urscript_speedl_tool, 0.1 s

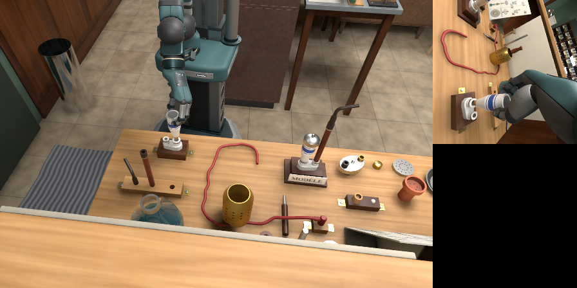R -122 665 656, -34 92 -19, 50 0 -87, 29, tips 15 24 124, 25 68 126, 7 68 125. Base. Camera 832, 0 77 64, 100 -1 0

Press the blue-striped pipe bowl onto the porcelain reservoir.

speedl(in_tool([0.006, -0.006, 0.010, 0.00, 0.00, 0.00]), a=5)
rq_move(218)
set_thumb([0.000, 0.000, 0.000])
set_index([0.000, 0.000, 0.000])
set_middle([0.000, 0.000, 0.000])
set_base([0.000, 0.000, 0.00])
